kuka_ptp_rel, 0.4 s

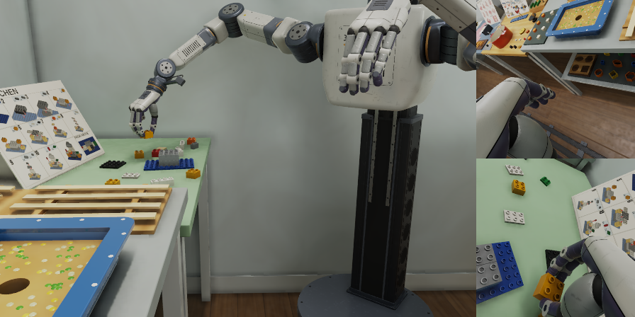R joints 37 109 -72 93 131 -23 -37, 376 -645 862, 0 -1 -100, 100 -3 0, 26, tips 15 24 124, 24 66 125, 6 66 125, -10 41 57, -21 41 52. L joints 75 38 -45 104 54 -104 45, 592 199 1085, 0 0 -100, -100 0 0, 96, tips 15 12 123, 21 -106 124, 4 -106 125, -13 -107 122, -28 -104 102. Torso joints 646. Base. Camera 1261 486 1150, -74 -61 -26, -63 77 -1

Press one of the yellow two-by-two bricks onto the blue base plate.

R: PTP_REL {A1 11.45, A2 2.68, A3 -8.53, A4 9.17, A5 4.74, A6 -9.54, A7 -23.98}
R: GRIP(11.7)
R: SET_ring({ring_x 0.4, ring_y 1.7, ring_z -0.6})
L: PTP_REL {A1 0.04, A2 -0.05, A3 -0.03, A4 0.06, A5 -0.01, A6 -0.07, A7 0.07}
